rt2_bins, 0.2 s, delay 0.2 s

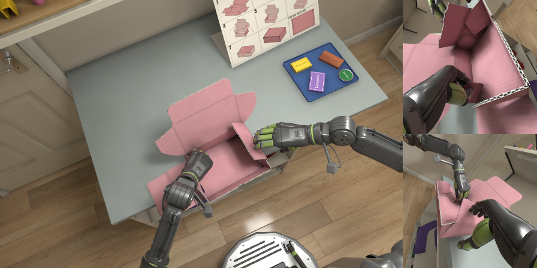R 446 -137 964, 23 35 -91, 41 81 41, 82, tips 15 -1 124, 21 96 125, 4 95 125, -13 95 121, -27 94 107. L 515 93 895, 44 10 -89, -37 93 -8, 0, tips 16 -49 119, 19 -60 125, 4 -57 124, -12 -53 121, -28 -56 109. Base. Camera 215 115 1867, 38 -8 -92, -40 -91 -9

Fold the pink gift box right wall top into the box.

0 126 129 124 134 108 109 16 128 126 128 128 129 128 128 129 128 128 129 128 127 129 128 128 128 128 128 128 128 255 128 128 128 128 128 128 128 128 128 128 128 128 128 128 128 128 128 128
